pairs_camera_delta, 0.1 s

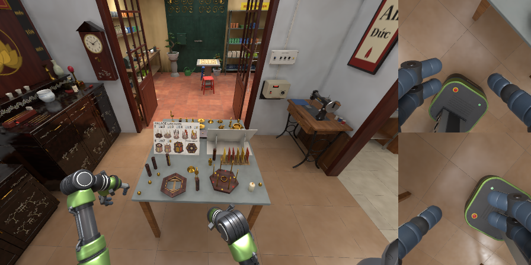R 89 418 679, 14 71 69, 66 46 -60, 46, tips 0 -32 146, 12 31 147, -12 31 146. L -385 302 728, -10 69 71, 81 -36 47, 46, tips 0 32 146, 12 -31 147, -12 -31 147. Base. Head -6 38. Camera 1842, 0 -79 -61

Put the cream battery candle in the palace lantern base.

R: position x=-2 y=-1 z=+3 rotation rx=-0.1 ry=+0.1 rz=-0.1 grip=-1 thumb thumb_x=+0 thumb_y=+0 thumb_z=+0 index index_x=+0 index_y=+0 index_z=+0 middle middle_x=+0 middle_y=+0 middle_z=+0 | L: position x=-2 y=+0 z=+4 rotation rx=-0.1 ry=+0.1 rz=-0.1 grip=-1 thumb thumb_x=+0 thumb_y=+0 thumb_z=+0 index index_x=+0 index_y=+0 index_z=+0 middle middle_x=+0 middle_y=+0 middle_z=+0 | base forward=+25 left=+19 turn_left=-0.6
